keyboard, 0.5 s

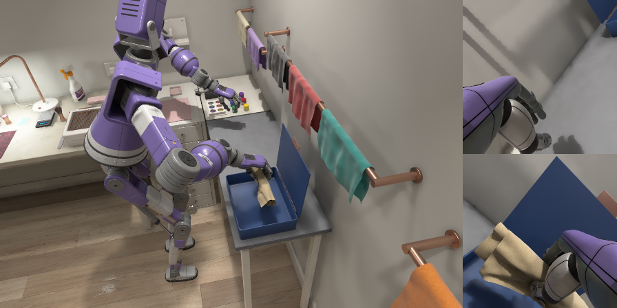R 57 902 898, 25 97 -6, 95 -23 22, 5, tips 15 36 123, 20 55 124, 4 57 125, -13 62 121. L -54 915 1408, 26 97 4, -93 24 27, 23, tips 15 -28 124, 21 -66 125, 4 -66 125, -13 -67 122. Base. Camera 1757, -4 65 76, 100 6 0

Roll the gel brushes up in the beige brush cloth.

R> d20 f13 s3 l2 x5
